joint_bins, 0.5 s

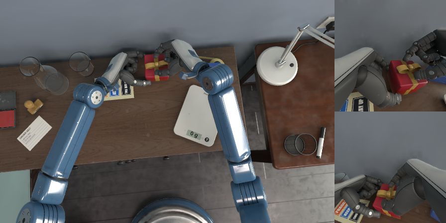R joints 38 12 -10 81 41 -66 32, 935 -134 101, 10 69 -72, 99 -14 1, 26, tips 21 33 176, 22 99 178, 8 62 105, -14 57 93, -30 55 84. L joints 56 15 -57 57 79 -36 27, 943 -82 26, -10 -75 -66, -99 14 0, 54, tips 21 -16 177, 22 -119 178, 9 -63 89, -14 -61 79, -31 -59 72. Torso joints 346. Camera 587 -93 1069, 16 -4 -99, -22 -98 0

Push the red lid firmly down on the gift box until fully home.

125 128 128 124 129 133 124 42 128 128 128 128 129 128 128 129 129 128 129 129 128 128 129 128 128 128 128 128 128 128 73 128 128 128 128 128 128 128 128 128 128 128 128 128 128 128 128
